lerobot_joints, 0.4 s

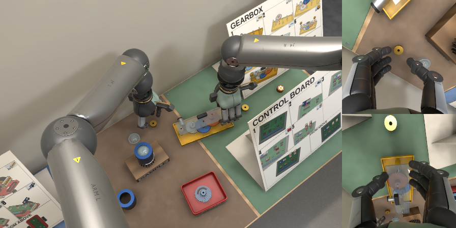R joints 84 12 -110 69 -69 4 -38, 577 -79 65, -4 0 -100, -99 -11 4, 42, tips 0 -31 145, 23 29 146, 0 29 146, -23 29 146. L joints 80 20 -104 61 -70 0 95, 627 174 56, 1 -1 -100, -81 59 -1, 32, tips 0 25 145, 23 -24 147, 0 -24 147, -23 -24 147. Torso joints 813. Base. Camera 157 172 961, 45 -7 -89, -25 -97 -5
{"right_j1.pos": 84.5, "right_j2.pos": 12.1, "right_j3.pos": -110.4, "right_j4.pos": 69.2, "right_j5.pos": -68.9, "right_j6.pos": 4.2, "right_j7.pos": -37.6, "right_grip.pos": 34, "right_thumb_x.pos": 0.0, "right_thumb_y.pos": -31.2, "right_thumb_z.pos": 144.9, "right_index_x.pos": 23.0, "right_index_y.pos": 28.7, "right_index_z.pos": 146.3, "right_middle_x.pos": 0.0, "right_middle_y.pos": 29.0, "right_middle_z.pos": 146.4, "right_ring_x.pos": -23.0, "right_ring_y.pos": 29.2, "right_ring_z.pos": 146.4, "left_j1.pos": 80.3, "left_j2.pos": 20.2, "left_j3.pos": -103.7, "left_j4.pos": 60.5, "left_j5.pos": -70.0, "left_j6.pos": 0.2, "left_j7.pos": 95.3, "left_grip.pos": 25, "left_thumb_x.pos": 0.0, "left_thumb_y.pos": 25.3, "left_thumb_z.pos": 145.2, "left_index_x.pos": 23.0, "left_index_y.pos": -24.2, "left_index_z.pos": 146.8, "left_middle_x.pos": 0.0, "left_middle_y.pos": -24.1, "left_middle_z.pos": 147.1, "left_ring_x.pos": -23.0, "left_ring_y.pos": -23.8, "left_ring_z.pos": 147.0, "t1.pos": 813.4, "forward.pos": 0.0, "left.pos": 0.0, "turn_left.pos": 0.0}

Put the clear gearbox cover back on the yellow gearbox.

{"right_j1.pos": 84.1, "right_j2.pos": 12.1, "right_j3.pos": -110.5, "right_j4.pos": 68.7, "right_j5.pos": -68.5, "right_j6.pos": 4.0, "right_j7.pos": -37.9, "right_grip.pos": 22, "right_thumb_x.pos": 0.0, "right_thumb_y.pos": -10.6, "right_thumb_z.pos": 139.4, "right_index_x.pos": 23.0, "right_index_y.pos": 17.9, "right_index_z.pos": 143.7, "right_middle_x.pos": 0.0, "right_middle_y.pos": 17.8, "right_middle_z.pos": 144.1, "right_ring_x.pos": -23.0, "right_ring_y.pos": 17.4, "right_ring_z.pos": 144.3, "left_j1.pos": 80.3, "left_j2.pos": 20.2, "left_j3.pos": -103.7, "left_j4.pos": 60.5, "left_j5.pos": -70.0, "left_j6.pos": 0.2, "left_j7.pos": 95.3, "left_grip.pos": 25, "left_thumb_x.pos": 0.0, "left_thumb_y.pos": 25.4, "left_thumb_z.pos": 145.1, "left_index_x.pos": 23.0, "left_index_y.pos": -24.0, "left_index_z.pos": 147.1, "left_middle_x.pos": 0.0, "left_middle_y.pos": -24.2, "left_middle_z.pos": 147.0, "left_ring_x.pos": -23.0, "left_ring_y.pos": -23.6, "left_ring_z.pos": 146.9, "t1.pos": 813.4, "forward.pos": 0.0, "left.pos": 0.1, "turn_left.pos": 0.0}
